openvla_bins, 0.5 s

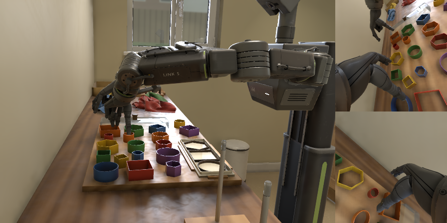R -221 -4 1061, -3 97 22, -99 0 -16, 81, tips 13 -11 103, 20 89 104, 5 90 105, -8 34 56, -18 32 50. L -139 48 855, -3 97 23, 55 21 -81, 81, tips 13 11 103, 20 -89 104, 5 -90 105, -9 -33 56, -18 -32 50. Base. Camera 388, 4 -97 -22

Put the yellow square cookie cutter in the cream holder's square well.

127 142 132 128 128 128 164 128 143 129 128 114 129 128 114 128 128 128 128 128 128 128 128 141 131 128 128 128 163 128 113 129 128 143 129 128 142 128 128 128 128 128 128 128 128 128 128
